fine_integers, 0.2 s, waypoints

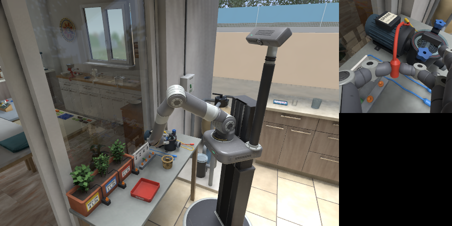R 421 -370 171, -21 -83 -52, -97 23 2, 10, tips 0 -19 157, 30 89 178, 0 15 159, -30 88 178. Base. Camera 695 963 1018, -25 -88 -41, -96 28 -1
42126,-36996,17084,13917,-17311,7493,1047,0,-1876,15739,3034,8893,17820,0,1501,15947,-3035,8845,17847,0,0,0

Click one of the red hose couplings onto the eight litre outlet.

45086,-36918,15895,13671,-16631,8481,0,0,-741,15139,3034,9302,17720,0,-380,14834,-3034,9248,17718,-6,0,2
